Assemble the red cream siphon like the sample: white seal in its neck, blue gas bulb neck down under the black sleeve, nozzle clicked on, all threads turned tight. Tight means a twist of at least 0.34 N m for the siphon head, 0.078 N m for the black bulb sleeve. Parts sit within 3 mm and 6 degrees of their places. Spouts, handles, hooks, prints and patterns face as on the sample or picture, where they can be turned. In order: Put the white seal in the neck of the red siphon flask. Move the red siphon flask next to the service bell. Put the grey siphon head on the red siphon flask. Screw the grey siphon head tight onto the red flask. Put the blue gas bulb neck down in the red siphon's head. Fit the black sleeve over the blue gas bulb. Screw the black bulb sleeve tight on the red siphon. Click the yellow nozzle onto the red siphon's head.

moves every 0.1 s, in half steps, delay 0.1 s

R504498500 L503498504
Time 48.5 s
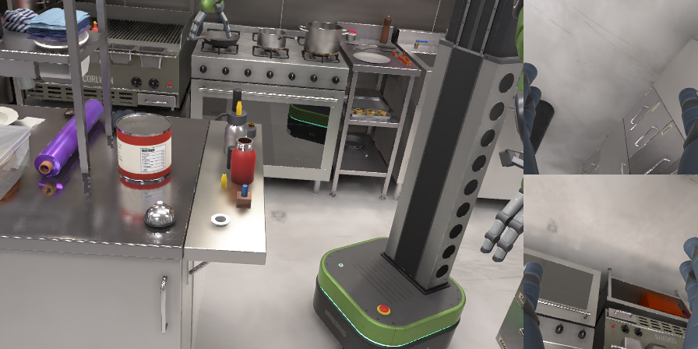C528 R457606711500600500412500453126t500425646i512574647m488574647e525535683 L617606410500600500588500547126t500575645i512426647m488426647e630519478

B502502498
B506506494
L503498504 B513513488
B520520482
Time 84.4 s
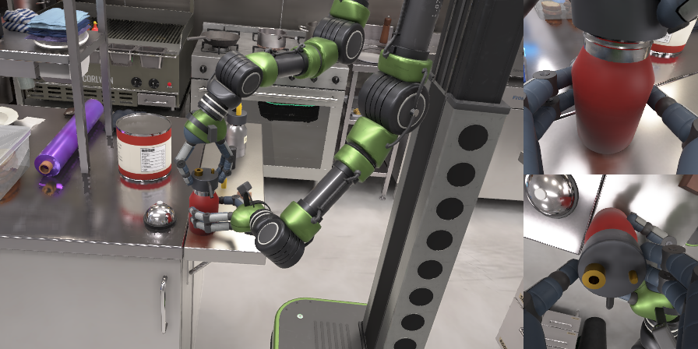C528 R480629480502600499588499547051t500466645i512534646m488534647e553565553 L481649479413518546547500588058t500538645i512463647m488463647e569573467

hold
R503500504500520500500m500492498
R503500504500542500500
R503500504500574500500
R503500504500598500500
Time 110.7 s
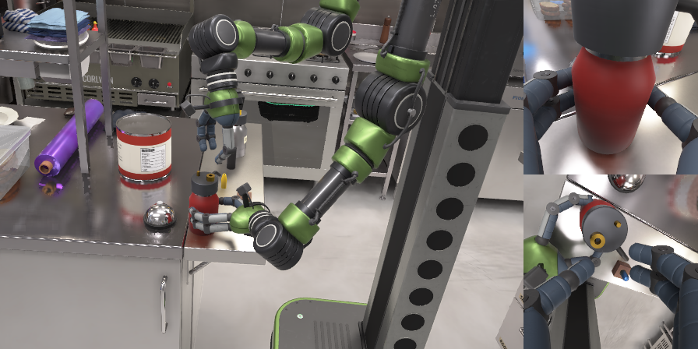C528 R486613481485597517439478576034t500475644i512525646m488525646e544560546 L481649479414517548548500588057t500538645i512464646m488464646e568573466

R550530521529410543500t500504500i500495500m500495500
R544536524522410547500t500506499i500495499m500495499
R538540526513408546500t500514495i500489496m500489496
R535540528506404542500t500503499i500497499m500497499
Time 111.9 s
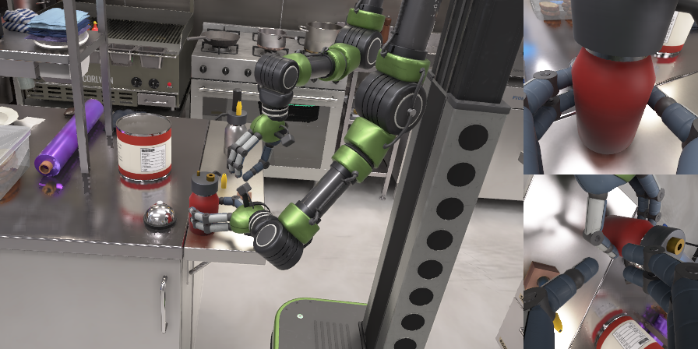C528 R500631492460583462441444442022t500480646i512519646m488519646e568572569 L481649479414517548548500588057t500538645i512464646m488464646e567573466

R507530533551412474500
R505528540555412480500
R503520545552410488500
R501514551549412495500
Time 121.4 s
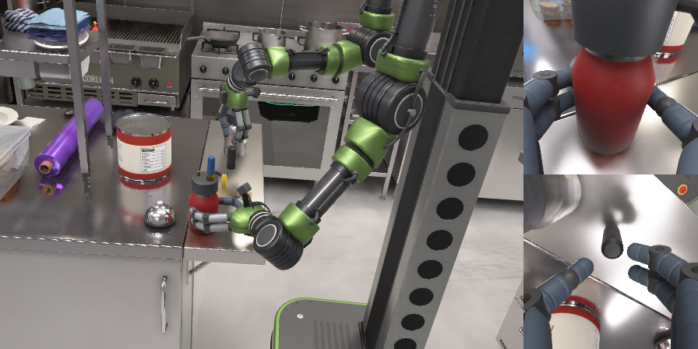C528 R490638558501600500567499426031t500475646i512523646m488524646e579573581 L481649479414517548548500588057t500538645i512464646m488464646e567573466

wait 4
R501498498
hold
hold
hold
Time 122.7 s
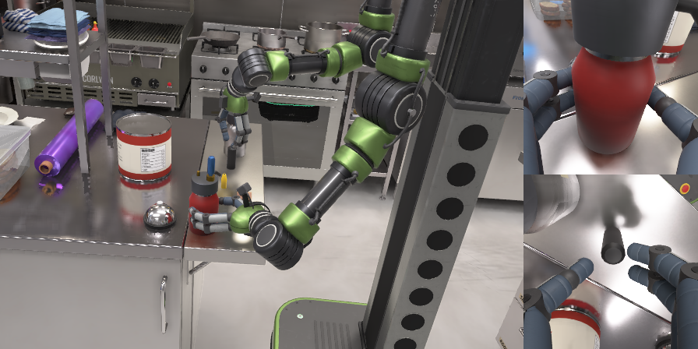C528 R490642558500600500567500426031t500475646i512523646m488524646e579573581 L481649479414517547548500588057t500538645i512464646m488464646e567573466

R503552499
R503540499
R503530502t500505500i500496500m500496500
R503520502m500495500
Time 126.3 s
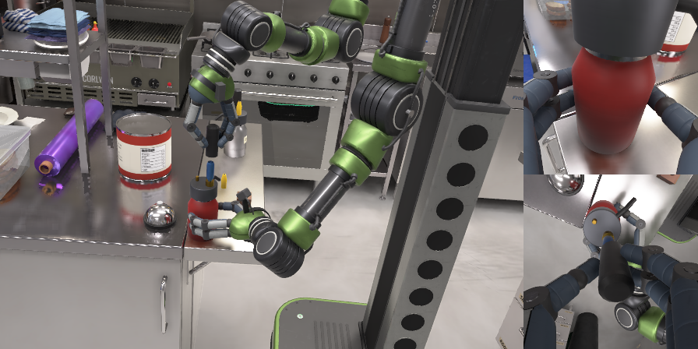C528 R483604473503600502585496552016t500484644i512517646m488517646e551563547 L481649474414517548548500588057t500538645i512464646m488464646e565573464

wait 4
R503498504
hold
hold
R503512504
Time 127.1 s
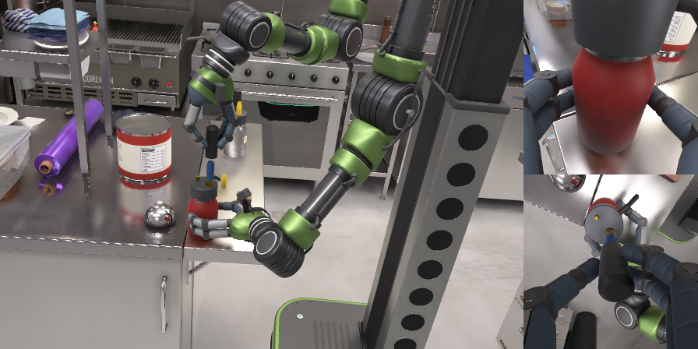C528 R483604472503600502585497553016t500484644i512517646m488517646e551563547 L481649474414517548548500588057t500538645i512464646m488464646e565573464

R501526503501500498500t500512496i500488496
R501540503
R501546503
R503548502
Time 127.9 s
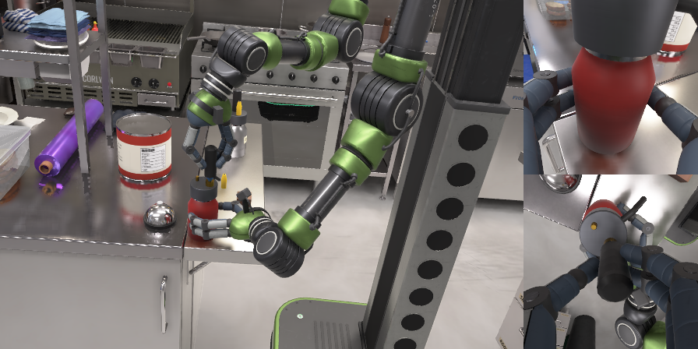C528 R483616473504600503585495553016t500484645i512517646m488516646e551563547 L481649474414517547548500588057t500538645i512464646m488464646e565573464

hold
hold
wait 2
R501498503499500502500
R501500503498500503500
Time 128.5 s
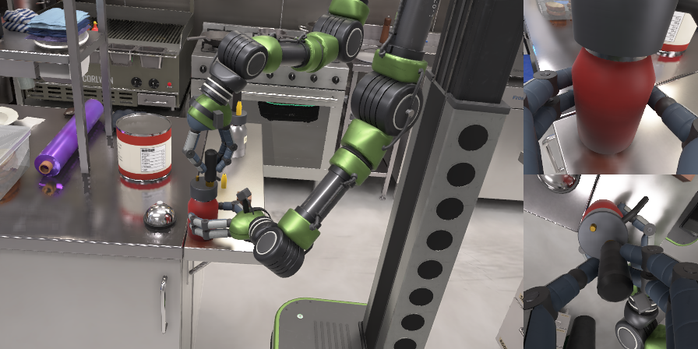C528 R483618472504600503585496553016t500484645i512517646m488516646e551563548 L481649474414517548548500588057t500538645i512464646m488464646e565573464

R502502501
R502504501
R502504501
R502506501
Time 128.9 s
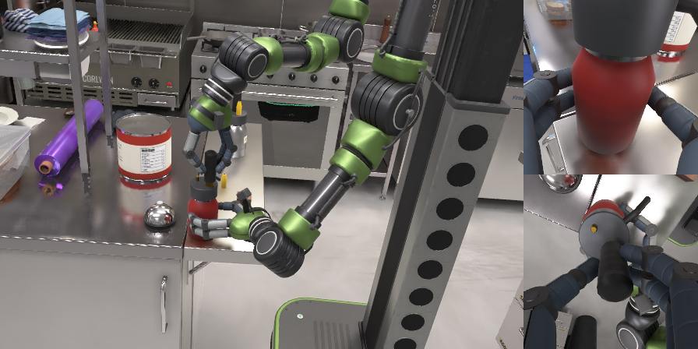C528 R483618472502600502585497553016t500484645i512517646m488516646e551563548 L481649474414517548548500588057t500538645i512464646m488464646e565573464

R501506503
R503508504
hold
R503502502
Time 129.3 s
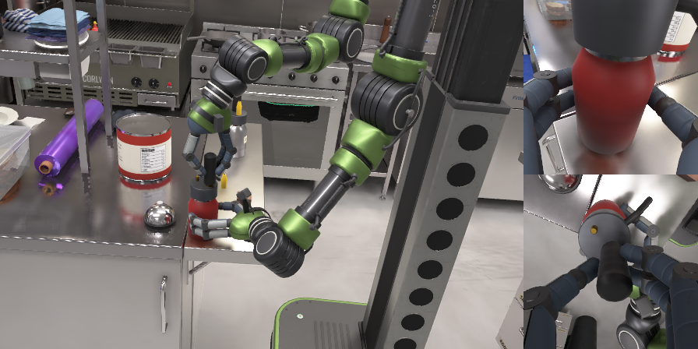C528 R483620472502600502585497553016t500484645i512517646m488516646e551563548 L481649474414517548548500588057t500538645i512464646m488464646e565573464

hold
hold
R501500503500522500500
R500500504500546500500
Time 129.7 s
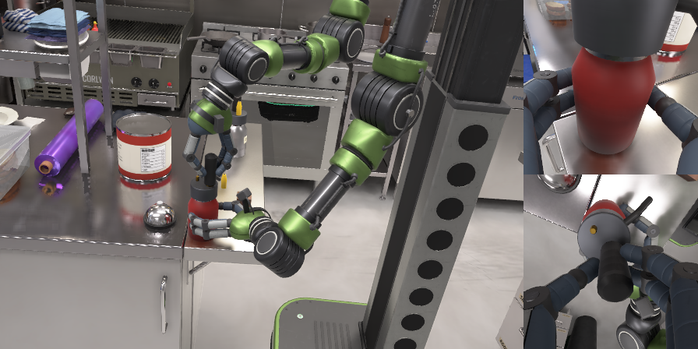C528 R483620472502600502585497553016t500484645i512517646m488516646e552563548 L481649474414517548548500588057t500538645i512464646m488464646e565573464

R500500504500582500500
R502500505500608500500
R502500505500626500500
R502500505500634500500
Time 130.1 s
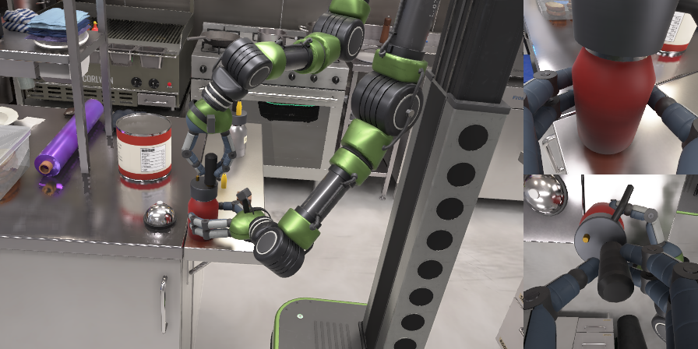C528 R483620473504600500599496509016t500484645i512517646m488516646e551562545 L481649474414517548548500588057t500538645i512464646m488464646e565573464

R502500505502636501500
R502500505502636501500
R503500506502634501500
R504500505500634500500
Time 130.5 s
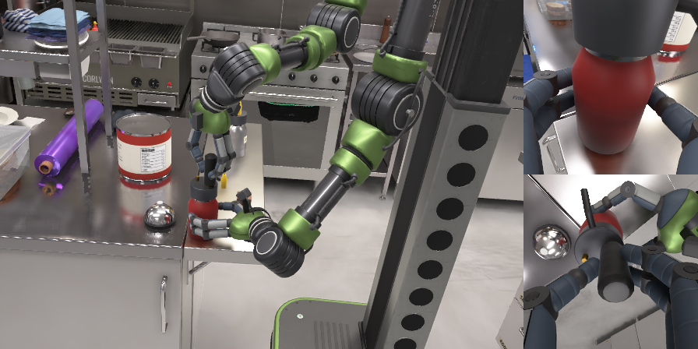C528 R483620473503600498578496437016t500484645i512517646m488516646e546555535 L481649474414517547548500588057t500538645i512464646m488464646e565573464

R506500506501636498500
R506498506501636498500
R506498506501636498500
R507498504501634498500
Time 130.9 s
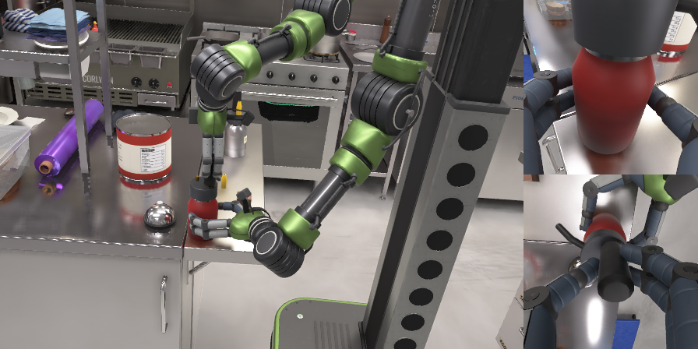C528 R483620474501600496512496401016t500484645i512517646m488516646e537544526 L481649474414517548548500588057t500538645i512464646m488464646e565573464

R505498503501634498500
R508498502501636498500
R506500501501636498500
R506500501501636498500
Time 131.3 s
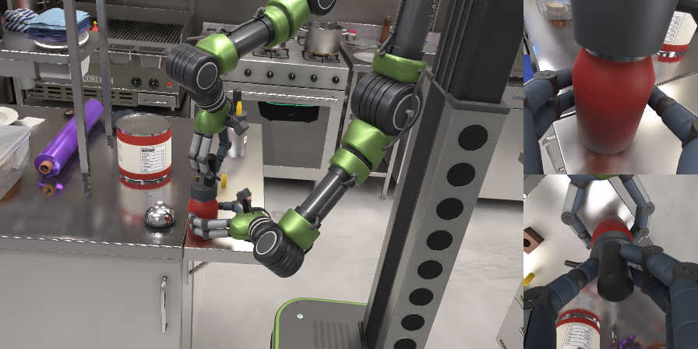C528 R484620473499600497439497421016t500484645i512517646m488516646e528533522 L481649474414517548548500588057t500538645i512464646m488464646e565573464

R504500500501636498500
R504500500498636499500
R504500500498636499500
R503500499498636499500
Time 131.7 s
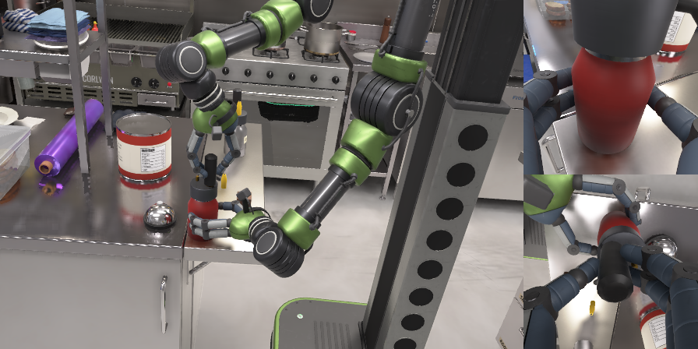C528 R484620473498600499401498486016t500484645i512517646m488516646e527538528 L481649474414517548548500588057t500538645i512464646m488464646e565573464

R503500499500636500500
R501498498500636500500
R501498498499636502500
R501500498499636502500
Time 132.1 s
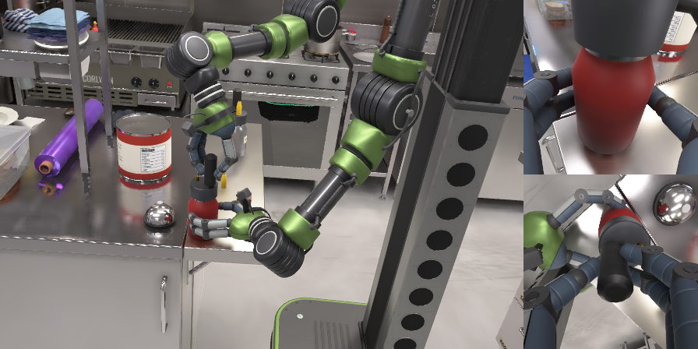C528 R484620473499600502420498559016t500484645i512517646m488516646e533551539 L481649474414517548548500588057t500538645i512464646m488464646e565573464

R500500500499636502500
R500500500499636502500
R497500501498636503500
R497500501498632503500t500509497i500491496m500492497
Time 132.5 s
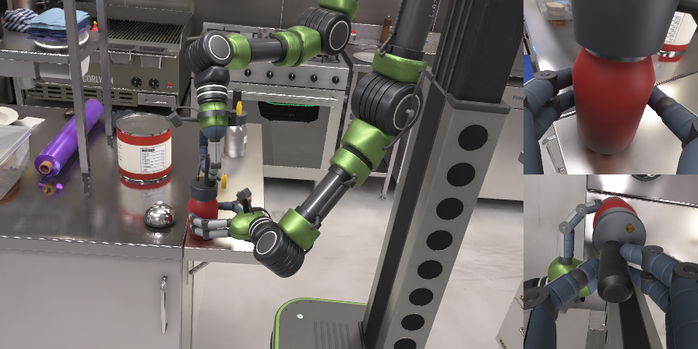C528 R484620472501600504484497599016t500484645i512517646m488516646e542559547 L481649474414517547548500588057t500538645i512464646m488464646e566573464

R497498501498614503500t500503499i500497499m500497499
R497498501498590503500t500499500i500501500m500501500
R497498501500556504500t500498500i500502500m500502500
Rt500497500i500503500m500503500
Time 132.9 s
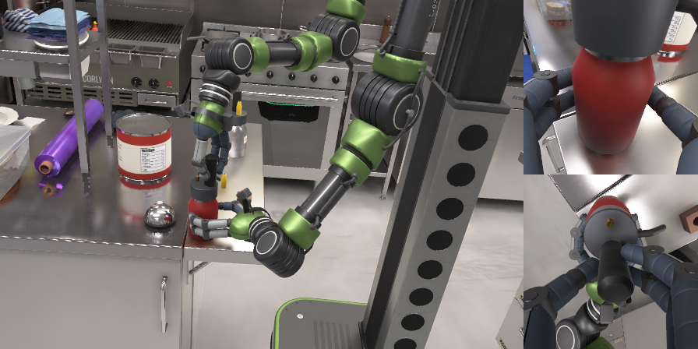C528 R484620472503600502545497589018t500482645i512518646m488517646e549563550 L481649474414517548548500588057t500538645i512464646m488464646e565573464

Rt500496500i500504500m500504500
Rt500493500i500508500m500508500
Rt500494500m500506500
Ri500503500
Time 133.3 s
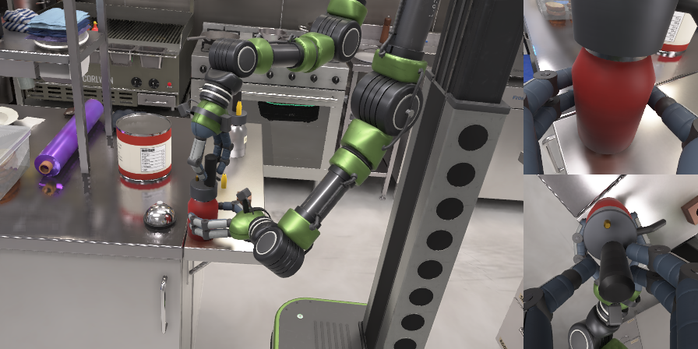C528 R483620472502600502552497586030t500477645i512524646m488523646e550564550 L481649474414517548548500588057t500538645i512464646m488464646e565573464

R503498502499492502500t500498500
R503498502500480500500
R504498505500452500500
R504498505500416500500
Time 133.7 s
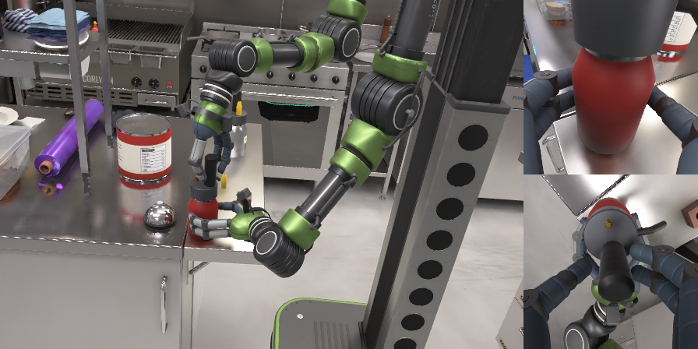C528 R483620472501600502546497589035t500474645i512526646m488526646e550564550 L481649474414517547548500588057t500538645i512464646m488464646e565573464

R504496505500384500500
R503496502498366499500
R503496502498360499500
R503496502498360499500
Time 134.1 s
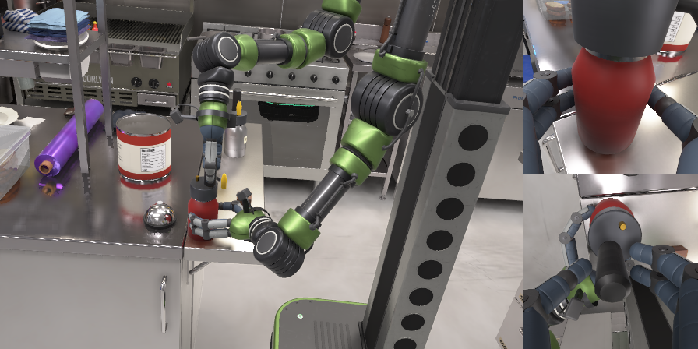C528 R484620473500600504484496599035t500474645i512526646m488526646e545561549 L481649474414517547548500588057t500538645i512464646m488464646e565573464

R505496503498360499500
R505496503498360499500
R505496503498360499500
R504496505498360499500
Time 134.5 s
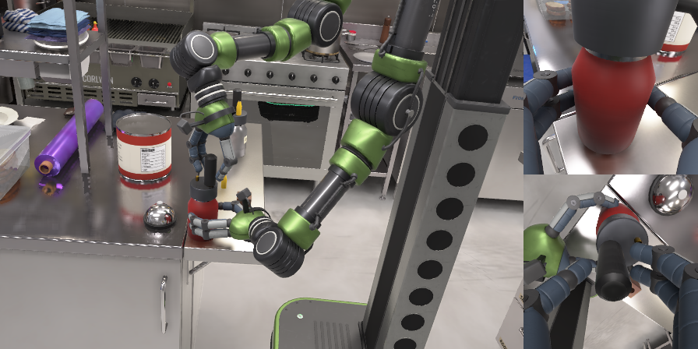C528 R484620473497600502418497557035t500474645i512526646m488526646e536554542 L481649474414517548548500588057t500538645i512464646m488464646e565573464

R503496504500360500500
R503496504501360498500
R503496504501360498500
R504496505501360498500
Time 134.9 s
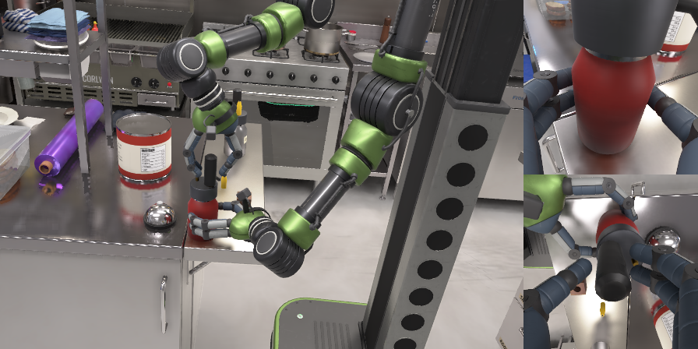C528 R484620473497600499402497481035t500474645i512526646m488526646e528542531 L481649474414517547548500588057t500538645i512464646m488464646e566573464

R504496505500360500500
R504496505500360500500
R503496506502360501500
R502496505502360501500
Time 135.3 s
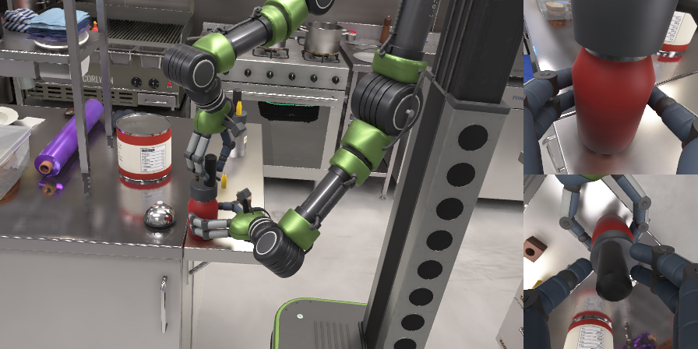C528 R484620473499600497445496416035t500474645i512526646m488526646e527533522 L481649474414517548548500588057t500538645i512464646m488464646e566573464

R503498504502360501500
R501498503502360501500
R503498504501360503500
R500498504501360503500
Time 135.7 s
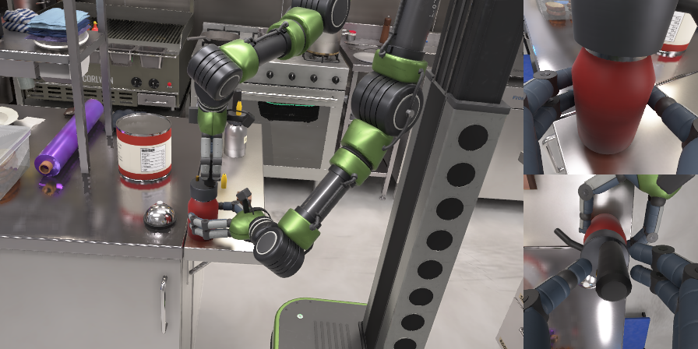C528 R483620473501600497522496403035t500474645i512526646m488526646e536542525 L481649474414517548548500588057t500538645i512464646m488464646e566573464

R503498504501360503500
R501498503502360501500
R502498501502360501500
R502498501499360502500
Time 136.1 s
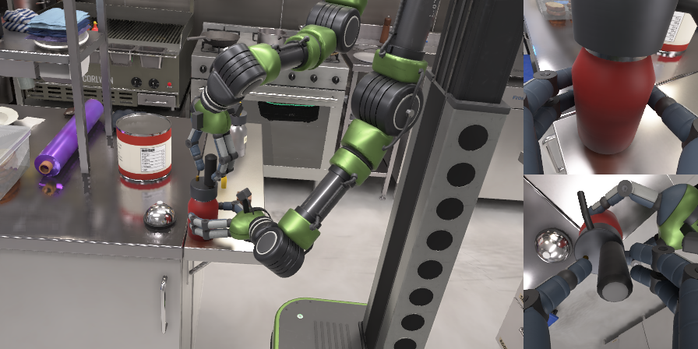C528 R483620473503600498586497448035t500474645i512526646m488526646e545554534 L481649474414517548548500588057t500538645i512464646m488464646e566573464

R502498501499362502500
R502498501499362502500
R502496501499374502500t500508500i500493500m500493500
R502498501498394503500t500501500i500500501m500500501
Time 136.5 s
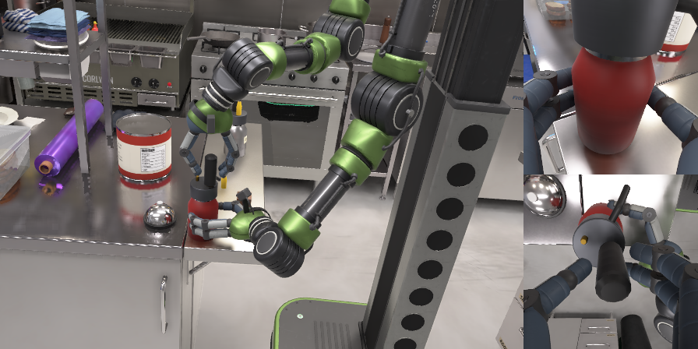C528 R483620473504600501597496525034t500474645i512525646m488526646e551562544 L481649474414517548548500588057t500538645i512464646m488464646e565573464

R499496502496426503500t500506498i500496499m500495499
R501498503499458502500t500504500i500496500m500495500
Rt500503501m500495500
Rt500502502i500496501m500496501
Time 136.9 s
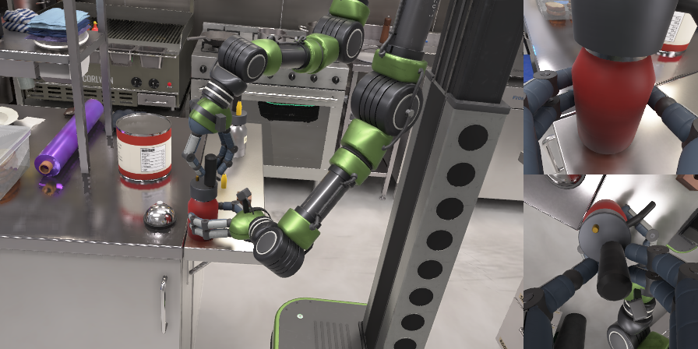C528 R483620473502600501579498562023t500480645i512521646m488520646e552564549 L481649474414517548548500588057t500538645i512464646m488464646e565573464

R503500502t500504500i500496500m500496500
Rt500502500i500499500m500499500
R503500502500504500500t500506497i500497498m500496498
R503500504500522500500t500508497i500495498m500494498
R503500504500546500500t500509496i500494498m500492497
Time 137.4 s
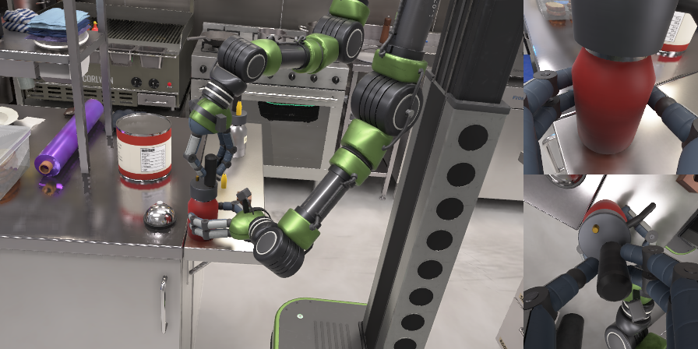C528 R483620473502600502579498562018t500482645i512517646m488518646e552564549 L481649474414517547548500588057t500538645i512464646m488464646e565573464

R503498504500582500500t500510496i500493498m500491497
R503498504500610500500m500492497
R503498504500628500500t500510496i500493498m500491497
R501498503499636502500t500511496
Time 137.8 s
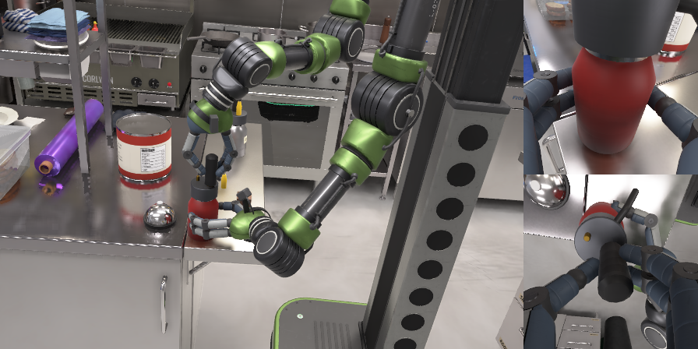C528 R483620473503600501598497520016t500483644i512516646m488517646e551563546 L481649474414517547548500588057t500538645i512464646m488464646e566573464

R501498503499638502500t500512495i500491497m500489496
R501498503501638503500t500514495i500490497m500488496
R503498504502638501500t500515494i500489496m500487495
R503498504502638501500
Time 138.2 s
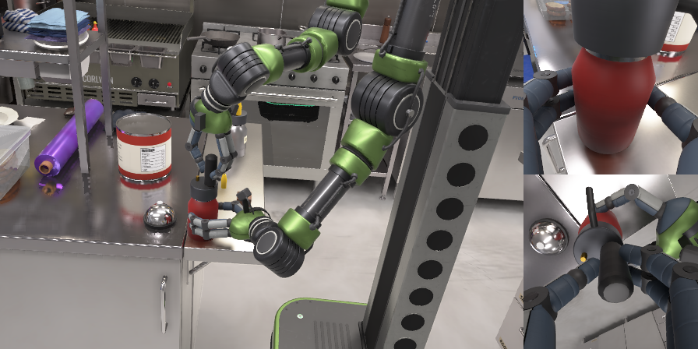C528 R483620473503600498583497445016t500484644i512516646m488517646e547557537 L481649474414517547548500588057t500538645i512464646m488464646e566573464

R504498505500638500500
R504498505500638500500
R504498505500638500500
R503496502501638498500
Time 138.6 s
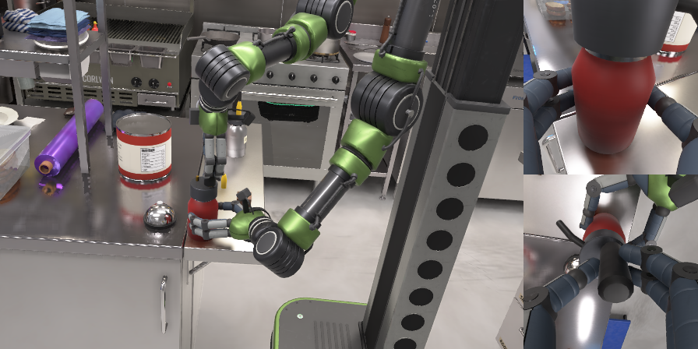C528 R484620473500600496519496402015t500484644i512516646m488517646e539546527 L481649474414517548548500588057t500538645i512464646m488464646e565573464

R503496502501638498500
R503496502501638498500
R503498502500640500500
R503498502500640500500
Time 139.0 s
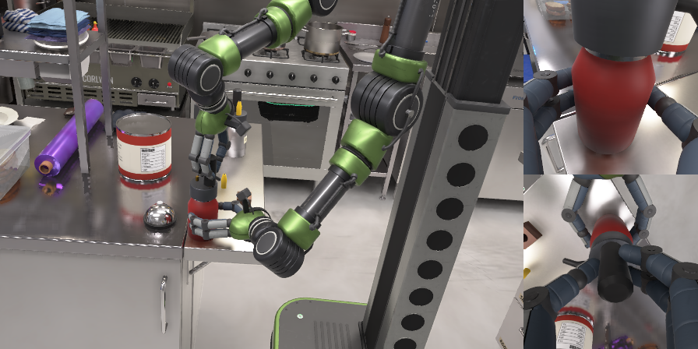C528 R484620473498600498444497417015t500484644i512516646m488517646e529533522 L481649474414517548548500588057t500538645i512464646m488464646e565573464

R503498502498640499500
R503498502498638499500
R502498501498638499500
R503498499498638499500
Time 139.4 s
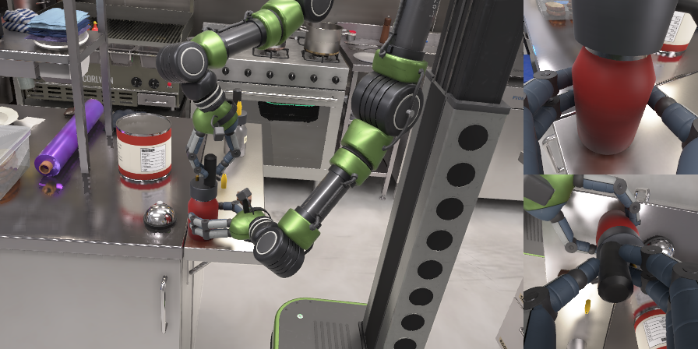C528 R484620473497600500402497482015t500484644i512516646m488517646e527538528 L481649474414517548548500588057t500538645i512464646m488464646e566573464

R502498501497640501500
R503498499497640501500
R500498500497640501500
R500498500497640501500
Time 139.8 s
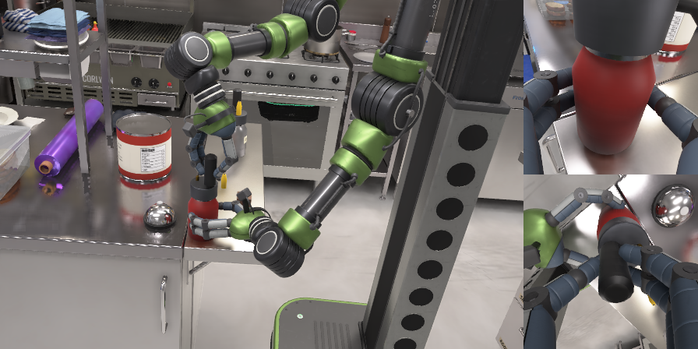C528 R484620473498600503418497557015t500484644i512516646m488517646e533550538 L481649474414517547548500588057t500538645i512464646m488464646e566573464

R500498500496640503500
R500498500496640503500
R499498502498640503500
R499498502498636503500t500511496i500492497m500490497
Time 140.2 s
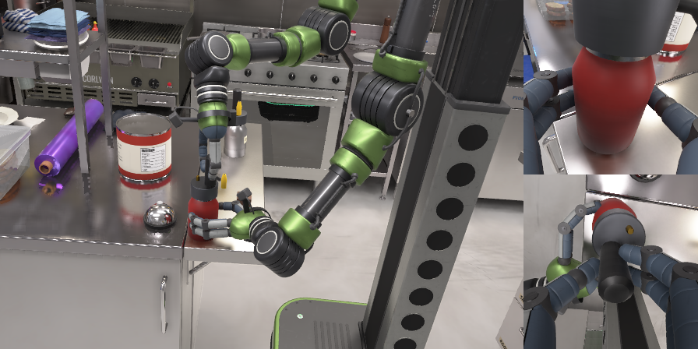C528 R484620473501600504483496598015t500484644i512516646m488517646e542559547 L481649474414517547548500588057t500538645i512464646m488464646e566573464

R499498502498616503500t500504499i500497499m500497499
R500498500497590505500t500499500i500501500m500501500
R499496502497556505500t500498500i500502500m500502500
Rt500497500i500504500m500503500
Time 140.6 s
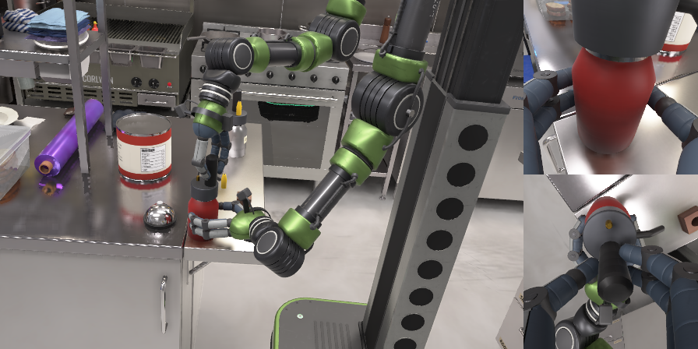C528 R484620473503600503545496589018t500482645i512517646m488518646e549563550 L481649474414517547548500588057t500538645i512464646m488464646e566573464

Rt500497500i500504500m500504500
R501498503499502502500t500493500i500507500m500506500
Rm500506500
Ri500504501
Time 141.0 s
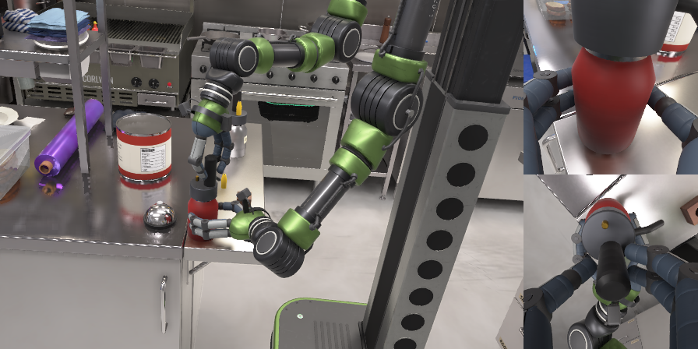C528 R483620473501600502552498586029t500476645i512522646m488522646e550564551 L481649474414517547548500588057t500538645i512464646m488464646e565573464

R502498501500494500500i500502501
R502498501500480500500t500499501
R503498502500452500500
R503500502500414500500
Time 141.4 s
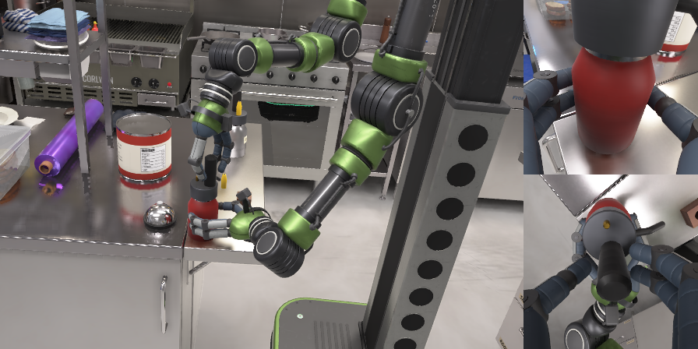C528 R483620473501600502546497588035t500473645i512525647m488526646e550564550 L481649474414517548548500588057t500538645i512464646m488464646e565573464

R503498502500384500500
R504498500500366500500
R504498500498362499500
R504498500498360499500
